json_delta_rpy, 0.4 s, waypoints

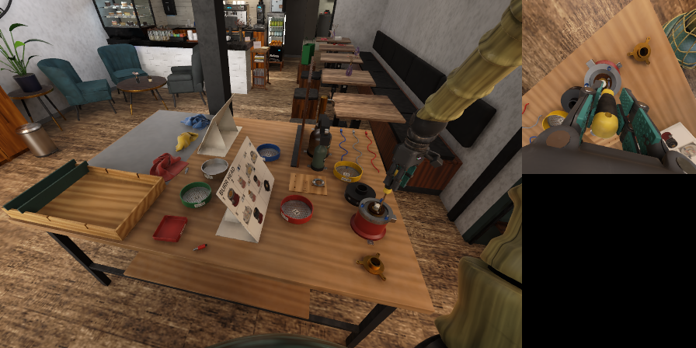R 553 -643 303, 0 0 -100, -16 99 0, 31. Base. Head -16 40. Camera 132 -24 818, 74 -21 -64, -27 -96 0

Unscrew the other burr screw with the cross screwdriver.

{"arm": {"position": {"x": 0.8, "y": 2.3, "z": -0.8}, "rotation": {"roll": 0.0, "pitch": 0.1, "yaw": -51.4}, "grip": 0.00}, "head": {"pan": 0.1, "tilt": 0.0}}
